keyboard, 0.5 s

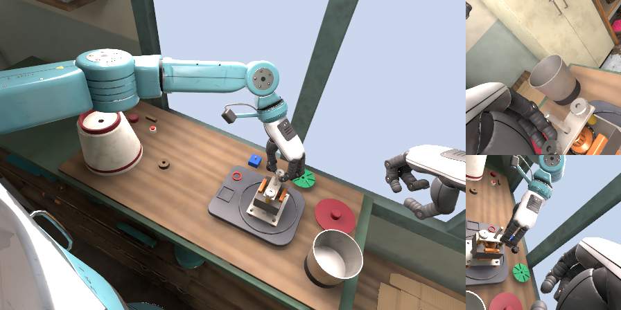R 293 361 228, 0 100 0, -30 0 95, 5, tips 18 33 106, 18 61 108, 6 43 74. L 143 506 381, 2 100 -3, -72 3 69, 16, tips 14 -30 124, 24 -61 125, 6 -62 125. Base. Camera 657, 5 76 64, 100 -7 0

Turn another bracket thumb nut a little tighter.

L> d2 w1 q35 z9 thumb 0 5 0 index 0 -5 0 middle 0 -4 0
